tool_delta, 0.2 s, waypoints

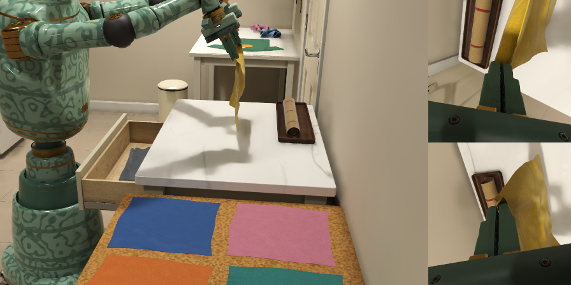R 70 333 1521, 47 88 -5, -88 48 9, 2. L 89 332 1766, 47 88 -4, -88 47 8, 2. Base. Camera 1461, 1 38 92, 100 -2 0

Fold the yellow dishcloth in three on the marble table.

R500500500500500500499 L500500500500500500502 B500500500
